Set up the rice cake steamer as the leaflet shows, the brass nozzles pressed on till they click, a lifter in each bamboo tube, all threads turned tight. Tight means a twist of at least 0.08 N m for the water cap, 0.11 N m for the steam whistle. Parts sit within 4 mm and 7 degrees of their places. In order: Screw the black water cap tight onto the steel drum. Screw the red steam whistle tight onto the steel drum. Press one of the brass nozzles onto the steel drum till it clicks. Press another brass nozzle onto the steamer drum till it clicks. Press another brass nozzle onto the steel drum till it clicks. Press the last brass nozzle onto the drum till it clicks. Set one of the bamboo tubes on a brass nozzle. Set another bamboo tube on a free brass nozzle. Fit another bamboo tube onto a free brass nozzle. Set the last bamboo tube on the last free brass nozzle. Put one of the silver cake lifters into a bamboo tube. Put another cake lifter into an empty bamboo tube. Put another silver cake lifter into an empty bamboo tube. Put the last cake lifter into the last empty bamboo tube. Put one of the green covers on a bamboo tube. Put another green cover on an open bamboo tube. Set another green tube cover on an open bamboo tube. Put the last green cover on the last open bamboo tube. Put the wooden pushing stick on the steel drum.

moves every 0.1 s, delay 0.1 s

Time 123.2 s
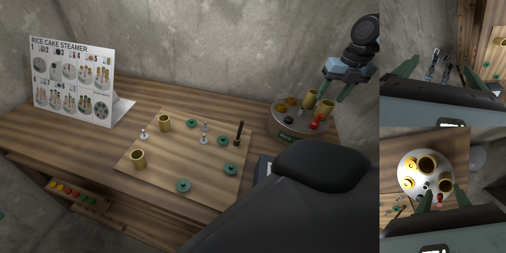C544 R613592375500600500597500475052e629536300 L426564261500600500561500579110e378515200 E464545

R449494501
R445499501
R444503501
R444505501
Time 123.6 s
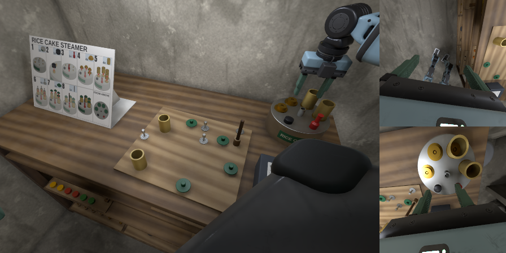C544 R592589376500600500597500475058e625539306 L426564261500600500561500579110e378515200 E464545

R444507501
R445508501
R445509502
R445509502
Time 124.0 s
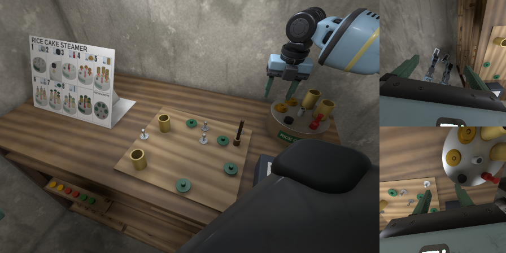C544 R565592376501600500597499475058e613547319 L426564261500600500561500579110e378515200 E464545

R445510501e468513525
R446511501e466511524
R446512501e463512523
R446513501e461513521
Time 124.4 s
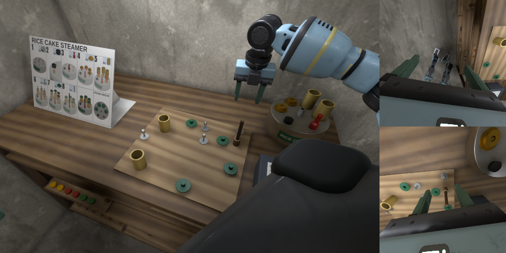C544 R544596377501600500597499475058e602551327 L426564261500600500561500579110e378515200 E464545

R446512502
R445513502
R445514501500499500500
R446514501
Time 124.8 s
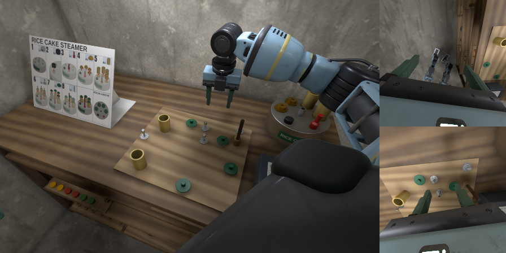C544 R517602377501600500597499475058e579558337 L426564261500600500561500579110e379515200 E464545

R446514501
R446514501
R446515502e450503503
R450514502
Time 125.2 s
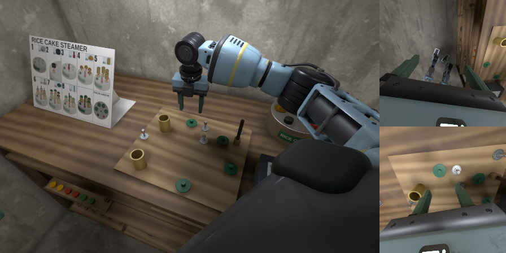C544 R497608377501600499597499476058e563561339 L426564261500600500561500579110e379515200 E464545

R455512501
R465509501
R476507501
R487504500
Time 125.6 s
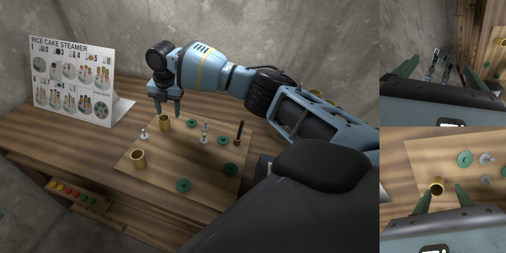C544 R478613378501600499597498476058e543561338 L427564261500600500561500579110e379515200 E464545

R495502500
hold
hold
R501505500
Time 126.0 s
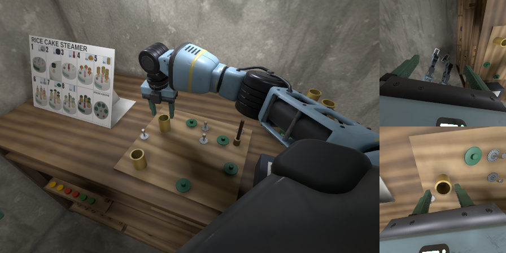C544 R474614378501600500597499476058e539561338 L427564261500600500561500579110e379515200 E464545

R501511500
R501515500
R500514500500500501500
R500512500
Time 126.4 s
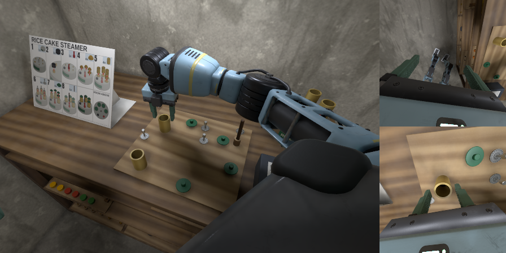C544 R474618378501600500597499476058e540564337 L427564261500600500561500579110e379515200 E464545

R500509500
hold
hold
R500500500500500500481
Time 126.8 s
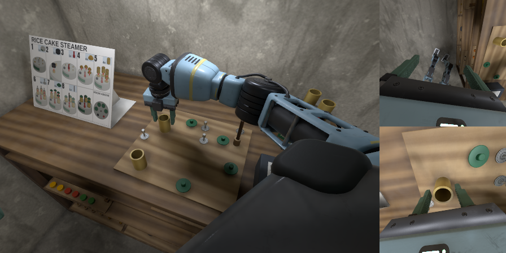C544 R474622378500600500597500476058e540565337 L427564261500600500561500579110e379515200 E464545

hold
hold
hold
R500498500
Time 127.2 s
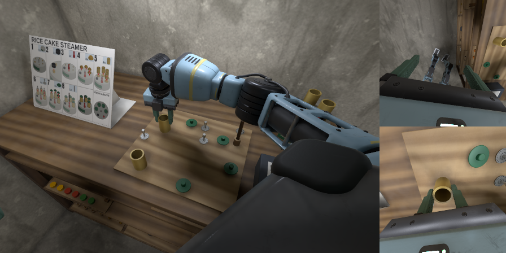C544 R474622378500600500597500476042e540565337 L427564261500600500561500579110e379515200 E464545

R501492500500499500496
R504484500500497500500
R514477502500495500500
R526474504500493500500
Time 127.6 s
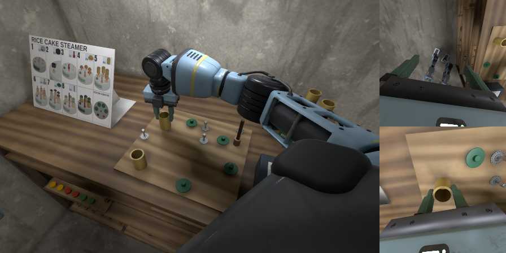C544 R476617378500600500598500479042e541564337 L427564261500600500561500579110e379515200 E464545

R539475506500492500500e537487507
R547477507499492500500
R551479507499492500500
R553483507499492499500
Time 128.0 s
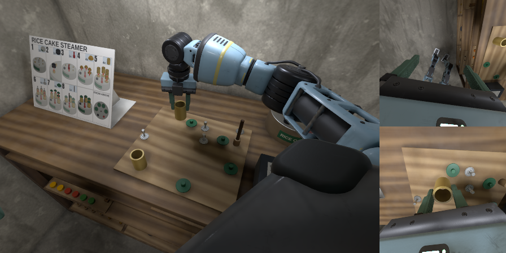C544 R493606381500600500600500490042e556559340 L426564261500600500561500579110e378515200 E464545

R554485507500493499500
R554486508500493500500
R554487508500492500500
R554489508500492500500
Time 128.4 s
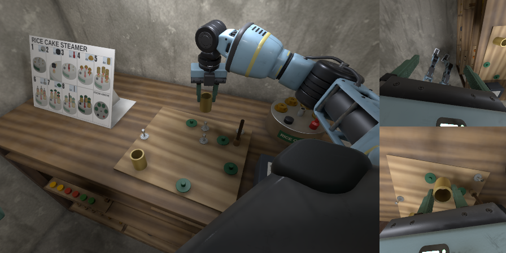C544 R519599384500600500600500503042e579556337 L426564261500600500561500579110e378515200 E464545

R555491508500493499500e537490488
R555492508499493499500e535487487
R555492508500492500500e533489486
R555494508500492500500
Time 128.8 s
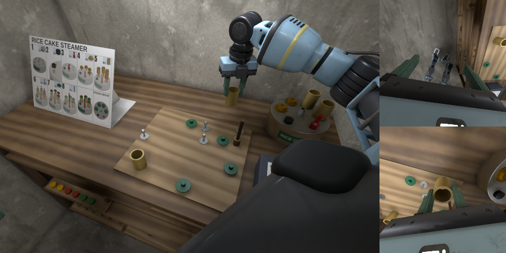C544 R543595388500600499599500515042e595551332 L426564261500600500561500579110e379515200 E464545

R555495508500492500500
R555497508500493500500
R555498508500493499500
R555499509500492499500
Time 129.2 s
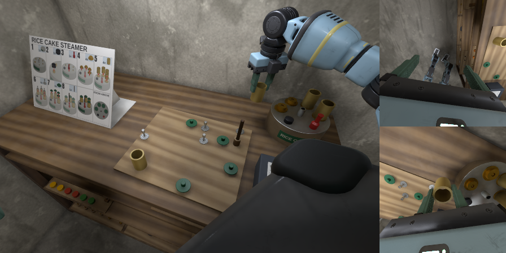C544 R567594391500600499597500526042e605549325 L426564261500600500561500579110e378515200 E464545

R555500509500492500500
R554502508500492500500
R549504507500493499500
R542505506500493499500
